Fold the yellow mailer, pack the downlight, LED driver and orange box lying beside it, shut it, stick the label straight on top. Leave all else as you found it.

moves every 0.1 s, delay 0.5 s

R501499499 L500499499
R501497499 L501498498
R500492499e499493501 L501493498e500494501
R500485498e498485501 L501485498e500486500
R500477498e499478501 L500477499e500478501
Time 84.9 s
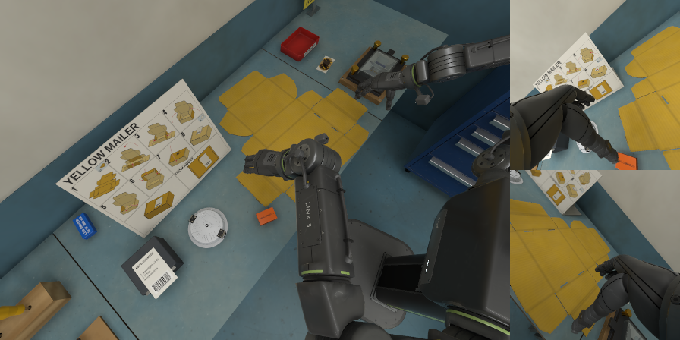C568 R590657368500600500412500547080t513490603i518589604m503590605r489590602l476588586e682589351 L507646307500600500588500453080t513510603i518411604m503410605r489410602l476412586e530596220

R501470498e500475500 L500470499e500474501
R501467499e501473500 L500467499e500473501
R501468499e500472500 L501469498e500472500
R501470499e499472500 L501470498e500472500
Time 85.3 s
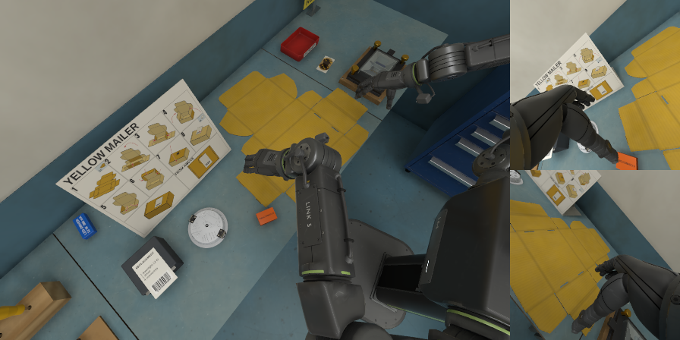C568 R590656368500600500412500547080t513490603i518589604m503590605r489590602l476588586e682589351 L507644307500600500588500453080t513510603i518411604m503410605r489410602l476412586e530596220

R500472499e499473501 L500472498e500473500
R500472499e499474501 L500472499e500474501
R500473498e499474501 L500473499e500475501
R501474498e499474501 L501474499e500475501
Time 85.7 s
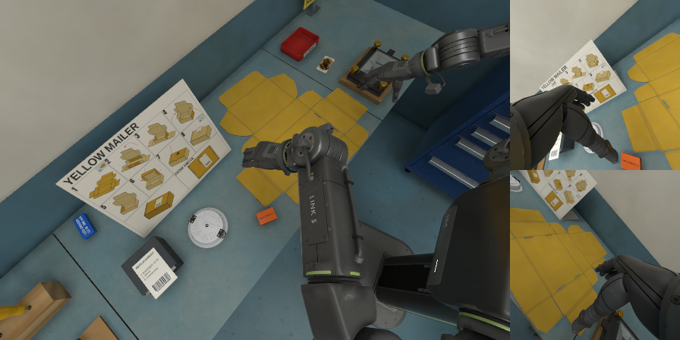C568 R590646368500600500412500547080t513490603i518589604m503590605r489590602l476588586e682581351 L507635307500600500588500453080t513510603i518411604m503410605r489410602l476412586e531588220

R501474498e499474501 L501474498e500475501
R501474499e499474501 L501474498e499475501
R501474499e499474501 L500474498e499475501
R500475499e498474502 L500475499e499475501
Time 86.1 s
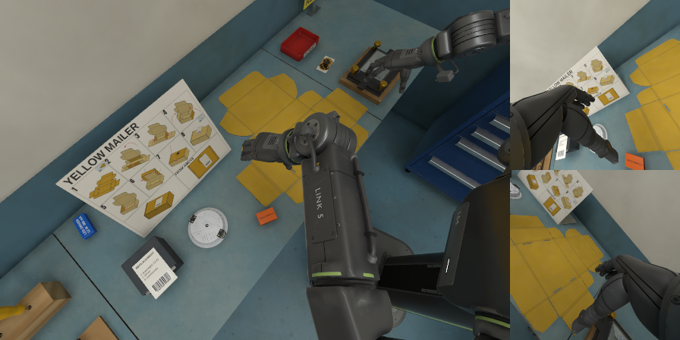C568 R590636368500600500412500547080t513490603i518589604m503590605r489590602l476588586e682572351 L507625307500600500588500453080t513510603i518411604m503410605r489410602l476412586e531578219

R500480498e497474503 L500480499e499476501
R500487498e497482503 L501487499e499483501
hold
hold
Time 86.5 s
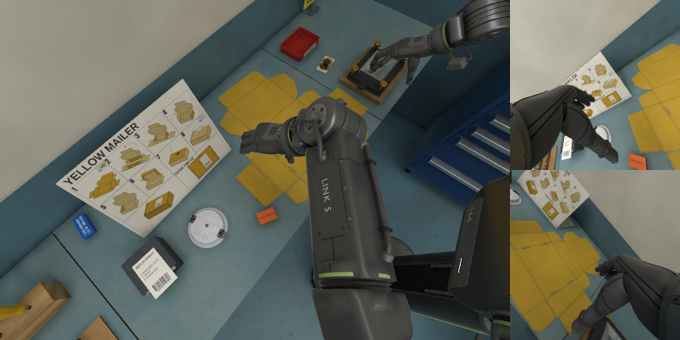C568 R590628368500600500412500547080t513490603i518589604m503590605r489590602l476588586e683563350 L507617307500600500588500453080t513510603i518411604m503410605r489410602l476412586e531570219

R501498499
hold
hold
hold
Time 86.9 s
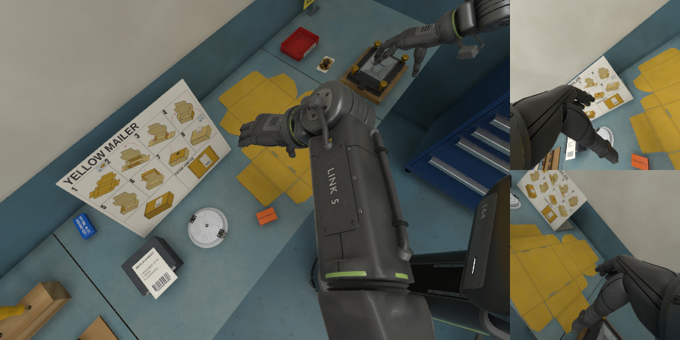C568 R590622368500600500412500547080t513490603i518589604m503590605r489590602l476588586e682555351 L507611307500600500588500453080t513510603i518411604m503410605r489410602l476412586e530561220

L500499498 B501500498
B505497489
B511491473
B518485456
B524481443
B528479436
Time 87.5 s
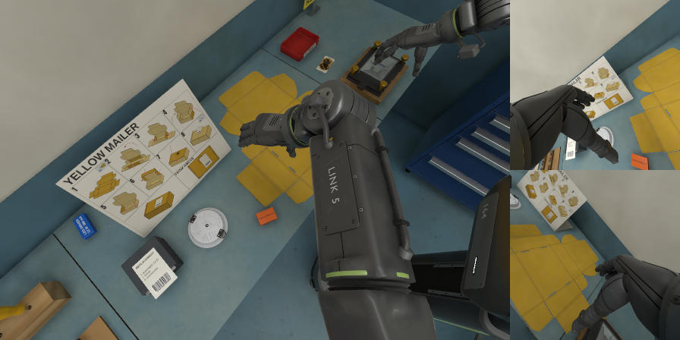C568 R590622368500600500412500547080t513490603i518589604m503590605r489590602l476588586e682554351 L507610307500600500588500453080t513510603i518411604m503410605r489410602l476412586e530561220

B528479435
B525480440
B520484450
B514489465
